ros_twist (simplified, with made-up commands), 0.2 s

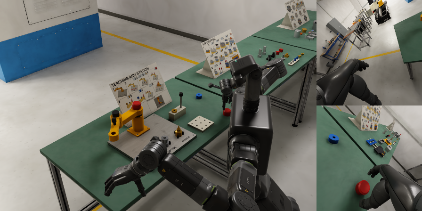R 105 -635 79, 0 0 -100, -24 -97 0, 77, tips 15 1 124, 24 92 126, 6 92 126, -10 40 66, -21 39 59. L 399 477 383, 0 0 -100, -100 1 0, 96, tips 15 12 123, 21 -106 124, 4 -106 125, -13 -107 122, -28 -104 102. Base. Camera 83 1227 1234, 21 -82 -53, -97 -23 -3

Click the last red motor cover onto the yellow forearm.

right_twist: {linear: {x: -0.036, y: -0.021, z: -0.067}, angular: {x: 0.00, y: 0.00, z: -0.03}}
right_gripper: {position: 0.077}
right_thumb: {thumb_x: 0.000, thumb_y: 0.000, thumb_z: 0.000}
right_index: {index_x: 0.000, index_y: 0.000, index_z: 0.000}
right_middle: {middle_x: 0.000, middle_y: 0.000, middle_z: 0.000}
right_ring: {ring_x: 0.000, ring_y: 0.000, ring_z: 0.000}
right_little: {little_x: 0.000, little_y: 0.000, little_z: 0.000}
left_twist: {linear: {x: 0.000, y: 0.000, z: 0.000}, angular: {x: 0.00, y: 0.00, z: 0.00}}
left_gripper: {position: 0.096}
left_thumb: {thumb_x: 0.000, thumb_y: 0.000, thumb_z: 0.000}
left_index: {index_x: 0.000, index_y: 0.000, index_z: 0.000}
left_middle: {middle_x: 0.000, middle_y: 0.000, middle_z: 0.000}
left_ring: {ring_x: 0.000, ring_y: 0.000, ring_z: 0.000}
left_little: {little_x: 0.000, little_y: 0.000, little_z: 0.000}
cmd_vel: {linear: {x: 0.000, y: 0.000}, angular: {z: 0.00}}
